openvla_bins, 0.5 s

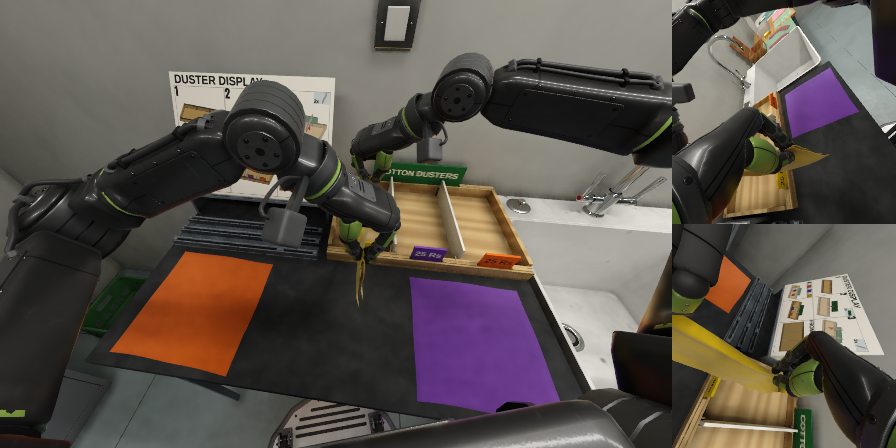R 66 -92 485, 2 52 85, -94 -28 20, 0, tips 16 37 125, 25 48 125, 4 47 125, -10 43 56, -22 42 51. L 46 44 358, 2 65 76, -100 6 -2, 0, tips 15 -36 125, 24 -49 125, 8 -49 127, -10 -43 56, -22 -42 51. Base. Head -8 47. Camera 508, 0 -68 -73

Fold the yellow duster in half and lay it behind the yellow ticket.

149 89 166 128 129 130 0 128 128 128 128 128 128 128 128 128 128 128 128 128 128 128 148 87 166 128 129 129 0 128 128 128 128 128 128 128 128 128 128 128 128 128 128 128 128 128 128 128 128
